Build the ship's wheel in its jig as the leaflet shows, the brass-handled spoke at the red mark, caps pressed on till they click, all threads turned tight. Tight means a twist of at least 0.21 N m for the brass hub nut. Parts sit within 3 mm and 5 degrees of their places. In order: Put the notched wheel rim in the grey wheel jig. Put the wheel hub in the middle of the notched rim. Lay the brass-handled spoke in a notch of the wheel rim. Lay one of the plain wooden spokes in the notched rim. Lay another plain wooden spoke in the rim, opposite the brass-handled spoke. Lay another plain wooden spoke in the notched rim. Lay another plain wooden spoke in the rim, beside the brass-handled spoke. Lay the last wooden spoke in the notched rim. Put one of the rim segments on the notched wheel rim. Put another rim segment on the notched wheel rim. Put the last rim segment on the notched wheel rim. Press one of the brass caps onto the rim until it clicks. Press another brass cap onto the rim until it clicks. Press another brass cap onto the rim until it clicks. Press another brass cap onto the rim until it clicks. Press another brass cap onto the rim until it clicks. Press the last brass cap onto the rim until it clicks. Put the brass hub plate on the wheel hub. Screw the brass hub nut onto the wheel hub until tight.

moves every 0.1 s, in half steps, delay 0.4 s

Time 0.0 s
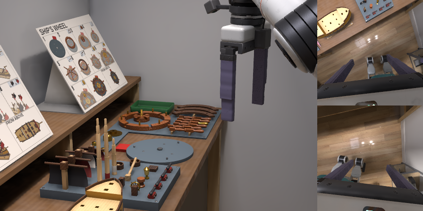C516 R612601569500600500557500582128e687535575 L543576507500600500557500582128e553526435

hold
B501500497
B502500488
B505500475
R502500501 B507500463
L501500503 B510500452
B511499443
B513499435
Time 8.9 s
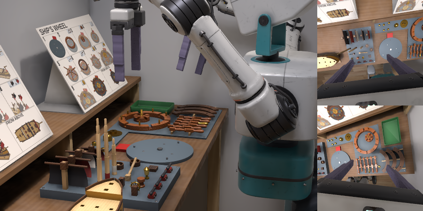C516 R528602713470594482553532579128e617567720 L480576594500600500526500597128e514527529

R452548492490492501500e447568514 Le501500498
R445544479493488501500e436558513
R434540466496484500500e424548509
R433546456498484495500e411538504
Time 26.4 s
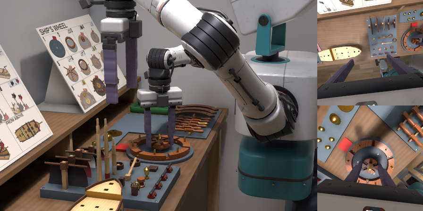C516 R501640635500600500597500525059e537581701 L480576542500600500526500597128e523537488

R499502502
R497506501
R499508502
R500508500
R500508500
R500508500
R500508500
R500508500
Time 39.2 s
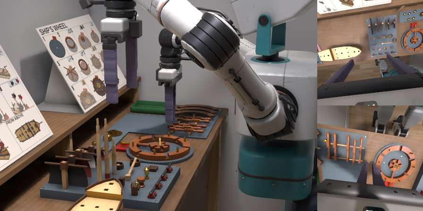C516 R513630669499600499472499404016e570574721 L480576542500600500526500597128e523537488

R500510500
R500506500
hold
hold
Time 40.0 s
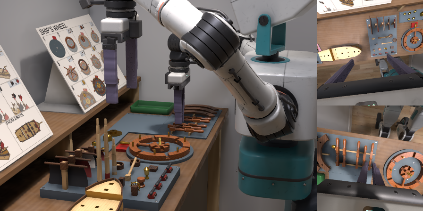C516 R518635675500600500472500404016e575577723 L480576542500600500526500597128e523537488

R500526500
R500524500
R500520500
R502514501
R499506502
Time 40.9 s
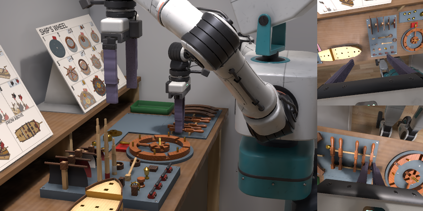C516 R518643675500600501473500404016e575579723 L480576542500600500526500597128e523537488

hold
hold
hold
hold
R500484500
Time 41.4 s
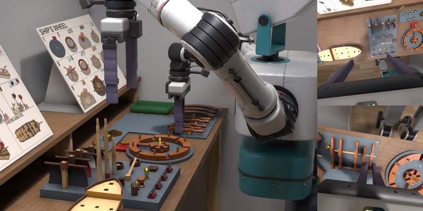C516 R518643675500600500473500404010e575580723 L480576542500600500526500597128e523537488

R499466497498498499500
R498450487496488500500
R492444473493472501500e486474492
R484454446488446500500
R476470419482424499500
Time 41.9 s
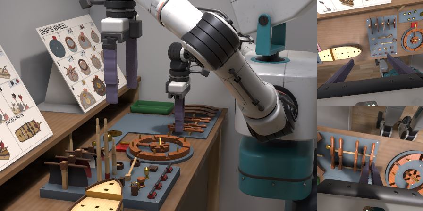C516 R518642675500600500473500404009e575579723 L480576542500600500526500597128e523537488

R475488404477414496500
R476502402476412494500
R479518413480422491500
R485530432486438492500
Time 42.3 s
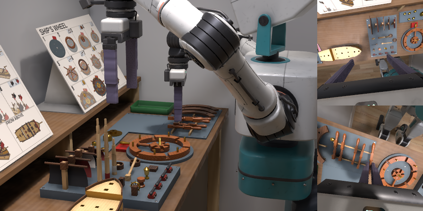C516 R516630666501600493504493400009e568574720 L480576542500600500526500597128e523537488

R493534459491462495500
R496532482496484500500
R498522495e498504499
R500514500
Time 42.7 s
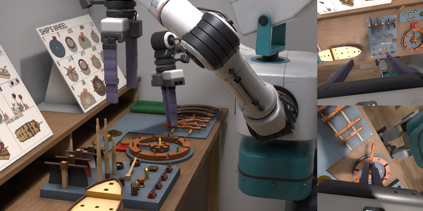C516 R511632647515597482559477423009e550577712 L480576542500600500526500597128e523537488

R499508502
hold
hold
hold
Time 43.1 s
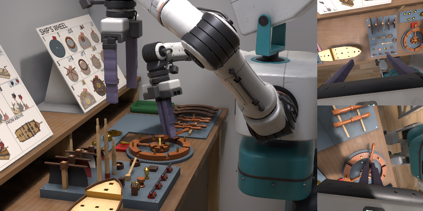C516 R510638643518597481568474431009e548579711 L480576542500600500526500597128e523537488

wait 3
R500504500500498500500
R500508500
R501510498
R501508498
R499506502
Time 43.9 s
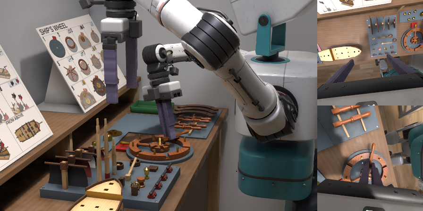C516 R510638643518597481568474431009e548580711 L480576542500600500526500597128e523537488

R498504504
R498502504504500505500
R499502502510500508500
R499504502514500512500
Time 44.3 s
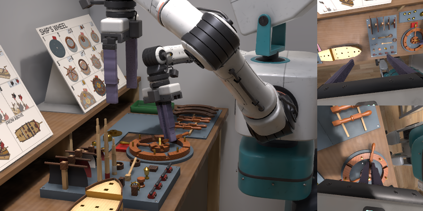C516 R510640643518597482568474431009e548580711 L480576542500600500526500597128e523537488

R500508500515500515500
R500508500515500515500
R500508500515500515500
R500506500512500511500
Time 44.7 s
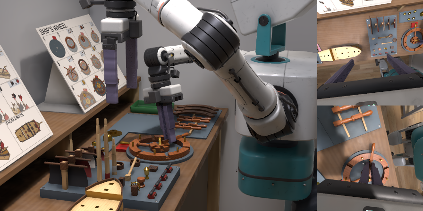C516 R510641643514598486569480431009e548579710 L480576542500600500526500597128e523537488

R500506500508500507500
hold
hold
R501502498500500500510
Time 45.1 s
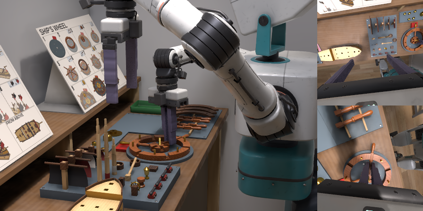C516 R510643643503600498571497429009e547577709 L480576542500600500526500597128e523537488

hold
hold
hold
hold
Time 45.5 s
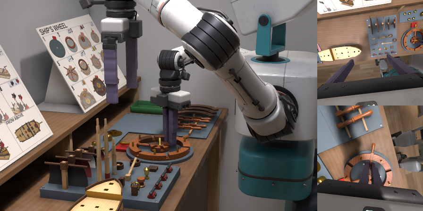C516 R510643643501600500571500429009e546577709 L480576542500600500526500597128e523537488

R500500500
R500496500
R500480500
R499462502
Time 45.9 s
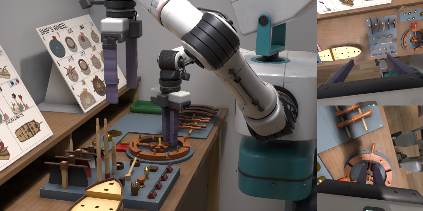C516 R510643643500600500571500429019e546577709 L480576542500600500526500597128e523537488

R501448510500504500500
R507446524500516500500
R512458557500546500500
R521476591500576500500e581490549
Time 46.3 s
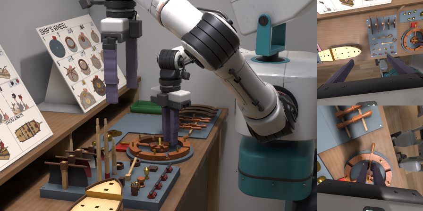C516 R510640643500600500571500429019e546575708 L480576542500600500526500597128e523537488

R526490610500592500500
R527498613500596500500
R523506604501588498500
R520512588503570499500
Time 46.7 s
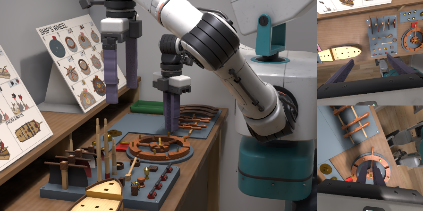C516 R512630652500600500551500414019e557572715 L480576542500600500526500597128e523537488

R515518561503542499500
R509522534501516498500
R501518514
R501512503
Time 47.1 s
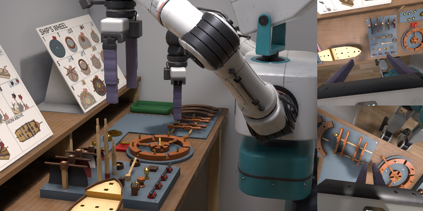C516 R517631675500600499486499401019e577576723 L480576542500600500526500597128e523537488

R500506500502500501500
R500504500
hold
hold
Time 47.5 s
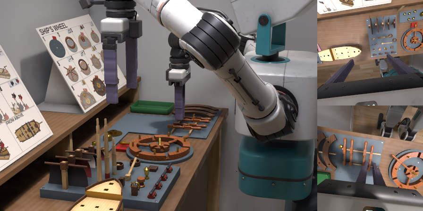C516 R519634682500600499473499404019e580578724 L480576542500600500526500597128e523537488

hold
R500508500
R502516501
R503524499
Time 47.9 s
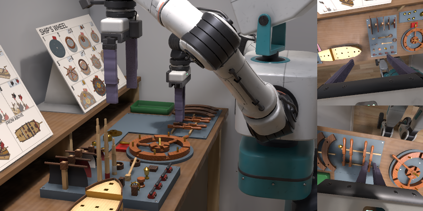C516 R519635682500600500473500404019e580578724 L480576542500600500526500597128e523537488

R501526498
R500524500
R500518500
R500512500
R500508500
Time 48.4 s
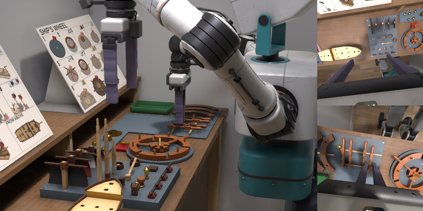C516 R519639682500600500473500404019e580580725 L480576542500600500526500597128e523537488

hold
hold
R500500500500500500481
hold
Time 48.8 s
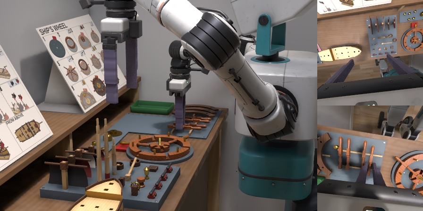C516 R519643682500600500473500404019e581580725 L480576542500600500526500597128e523537488

hold
hold
hold
hold
hold
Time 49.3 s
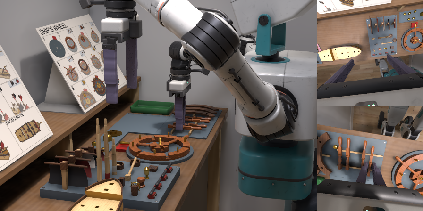C516 R519643682500600500473500404013e581581725 L480576542500600500526500597128e523537488

hold
R500482500
R499464497
R497448485497500501500e491476495
R497442464495500502500
R495454431490500501500
R491474399485500503500
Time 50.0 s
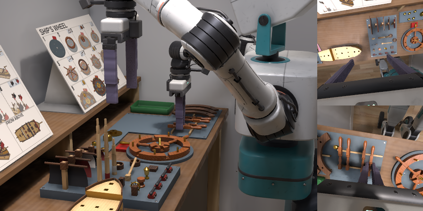C516 R519642682500600500473500404012e581580725 L480576542500600500526500597128e523537488

R490488385482500504500
R489496382482500504500
R489502382481500506500e448486478
R490506385481502506500
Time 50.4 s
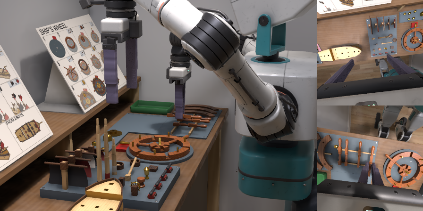C516 R518631674499600496473496404012e577575723 L480576542500600500526500597128e523537488

R492518402484502505500
R494530424489500503500
R495534454492500502500
R498532478
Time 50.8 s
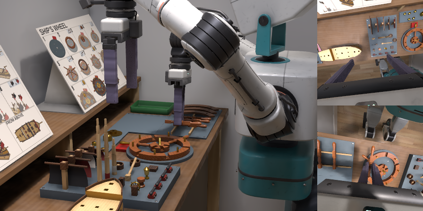C516 R516629645495598482473482405012e561571717 L480576542500600500526500597128e523537488

R499524493
R498516499
R500508500
hold
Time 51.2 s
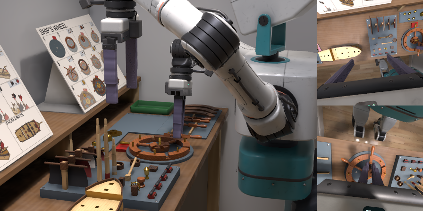C516 R515634632493597476473475407012e555573714 L480576542500600500526500597128e523537488

R499502502
hold
R500500500
hold
